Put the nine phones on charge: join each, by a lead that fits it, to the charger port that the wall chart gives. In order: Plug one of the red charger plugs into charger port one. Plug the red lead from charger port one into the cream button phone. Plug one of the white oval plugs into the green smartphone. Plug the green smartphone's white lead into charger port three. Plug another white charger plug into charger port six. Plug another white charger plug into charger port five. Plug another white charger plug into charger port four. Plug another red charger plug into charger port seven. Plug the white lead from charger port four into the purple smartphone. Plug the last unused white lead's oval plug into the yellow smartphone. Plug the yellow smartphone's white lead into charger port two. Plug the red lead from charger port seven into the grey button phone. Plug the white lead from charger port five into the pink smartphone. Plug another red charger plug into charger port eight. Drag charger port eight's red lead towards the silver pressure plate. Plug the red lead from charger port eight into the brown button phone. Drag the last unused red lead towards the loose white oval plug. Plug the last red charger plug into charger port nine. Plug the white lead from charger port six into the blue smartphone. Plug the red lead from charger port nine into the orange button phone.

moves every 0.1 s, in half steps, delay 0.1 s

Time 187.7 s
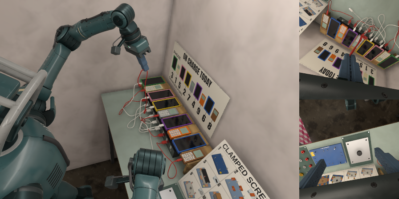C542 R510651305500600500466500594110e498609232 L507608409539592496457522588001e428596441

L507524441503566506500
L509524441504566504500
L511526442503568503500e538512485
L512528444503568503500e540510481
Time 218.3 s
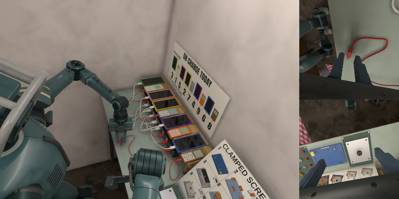C542 R510651305500600500466500594110e498609232 L483711398504596472599500513023e420645456

L500514500
L500506500
Le503492500
L500502500
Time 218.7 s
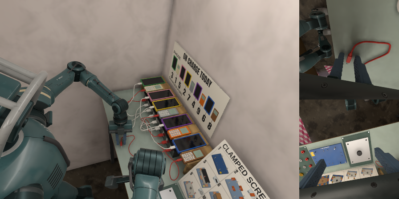C542 R510651305500600500466500594110e498609232 L483713398504596473599500514023e420645456

hold
L500500500500500500477
hold
hold
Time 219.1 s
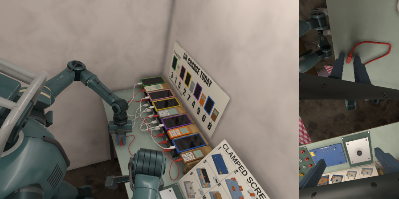C542 R510651305500600500466500594110e498609232 L483714398504596473599500514017e420645456

hold
hold
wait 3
L500494500
L503482500500496500500
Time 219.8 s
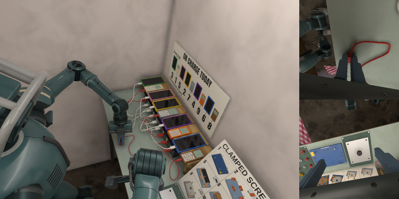C542 R510651305500600500466500594110e498609232 L483713398504596473599500514008e420645456

L507456499500478500500
L514432497499456501500
L535422496497434500500
L559422495499416499500
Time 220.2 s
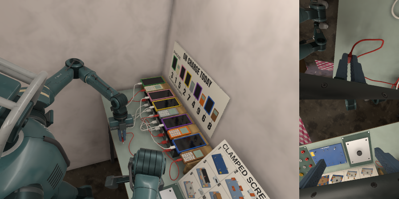C542 R510651305500600500466500594110e498609232 L487700397513596475589500545008e420641456

L582436493499410499500e553472485
L595454492499410499500e574474473
L601470492499410499500e584480463
L606482492499408499500e586482456
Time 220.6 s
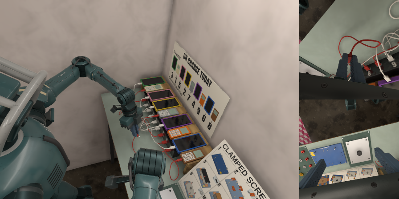C542 R510651305500600500466500594110e498609232 L504689396525596486548500588008e430636453

L606496495500408497500
L603506498501412496500
L588518501500428497500
L565526507500450497500
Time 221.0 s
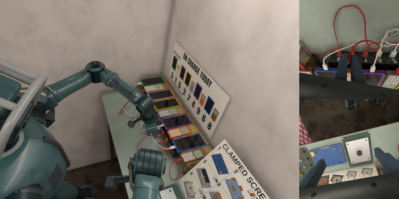C542 R510651305500600500466500594110e497609232 L529689394530595507477500597008e453634437

L539520509501474499500
L517510506
L506504503
L501502501499500499500
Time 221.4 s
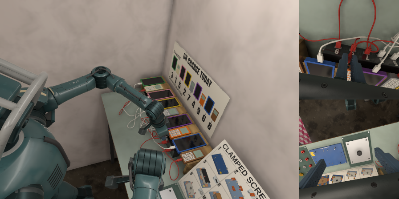C542 R510651305500600500466500594110e497609232 L535692395529595511466500594008e457636433

hold
L500500500500500500500
hold
hold
L501502504
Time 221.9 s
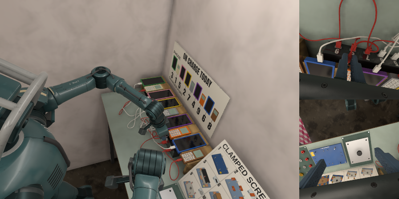C542 R510651305500600500466500594110e498609232 L535692395530595511466500594008e457636434

L501502507501498501500
L503502509
L507500507
L508500506
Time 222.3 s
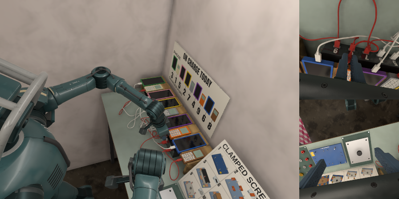C542 R510651305500600500466500594110e498609232 L535692397529595511465499594008e457636433

L508500503
L508500503501500499500
L510500504
L510500504
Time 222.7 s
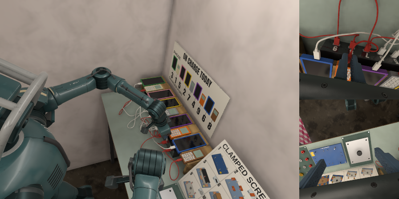C542 R510651305500600500466500594110e498609232 L537692398529595512465499594008e458636433

L514502506
L515504507
L515504507e507496493
L518504507501500499500
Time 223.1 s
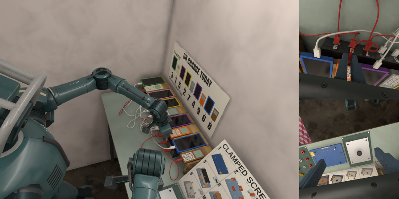C542 R509651305500600500466500594110e497609232 L538692398528595512465499594008e459636432

L515504507
L514504506
hold
hold
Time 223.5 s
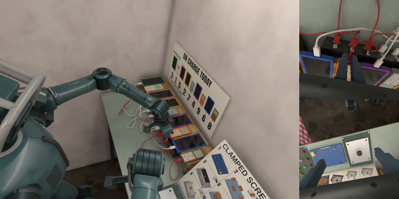C542 R509651305500600500466500594110e498609232 L539692398527595512465498594008e460636431

L507502504500500497500
L500502500500500500512
hold
hold
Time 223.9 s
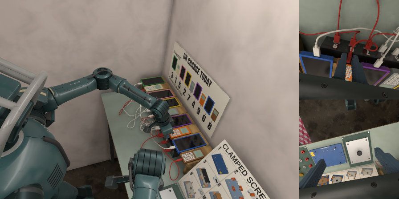C542 R510651305500600500466500594110e498609232 L539692398527596512465498594020e460636431

hold
L499498499
L497494500
L494486497
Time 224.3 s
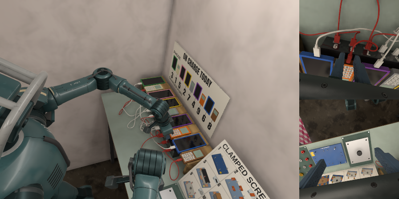C542 R510651305500600500466500594110e498609232 L539691398527595512465498594020e459635431

L485472493
L469458491500500500518
L448454492
L427456493500500500540e458470537
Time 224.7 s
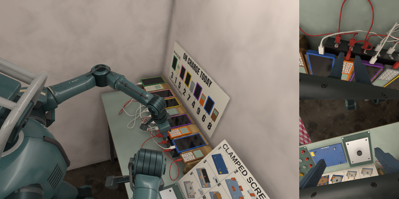C542 R510651305500600500466500594110e498609232 L534684397528595512465498594027e457633433

L415462496500500497534
L407466498500500497540
L405468503500498500540
L405468503500498500540
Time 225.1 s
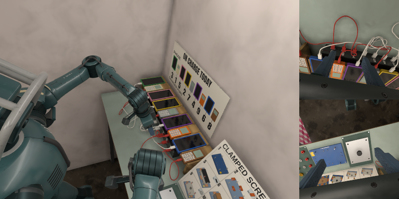C542 R510651305500600500466500594110e497609232 L514676396530595512465499594063e447628442

L404468501500500500540
L404468501499500499533e436482531
L407468501499500499500
L412470501
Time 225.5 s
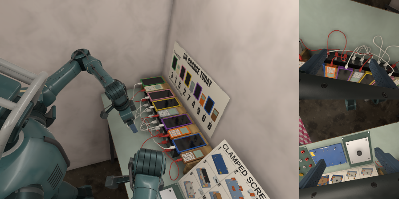C542 R510651305500600500466500594110e498609232 L494669397532594512465500594099e433625450

L436480500500500500500
L465490501
L484496501
hold
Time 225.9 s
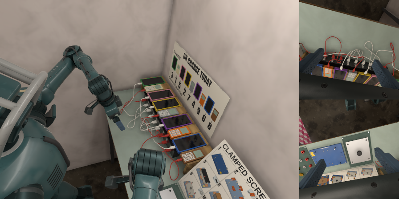C542 R510651305500600500466500594110e498609232 L482665397532594512465500594110e424623454

hold
hold
hold
hold
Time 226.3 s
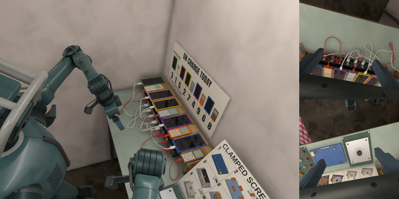C542 R510651305500600500466500594110e498609232 L481665397532594512465500594110e423623454

hold
hold
hold
hold
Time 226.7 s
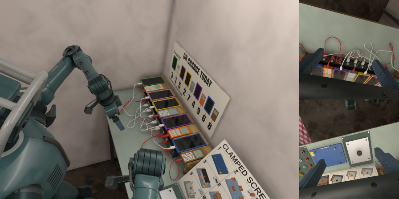C542 R510651305500600500466500594110e498609232 L481665397532594512465500594110e423623454

done
